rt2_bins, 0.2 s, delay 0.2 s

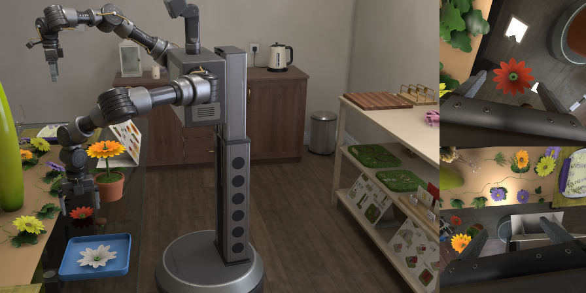R 621 -160 434, 0 0 -100, 0 -100 0, 110. L 563 322 38, 0 0 -100, -100 -10 0, 108. Base. Camera 460 1817 833, -26 -89 -37, -96 28 -1

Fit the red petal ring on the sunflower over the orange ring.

0 128 128 128 128 128 128 0 128 128 128 128 128 128 5 128 128 128
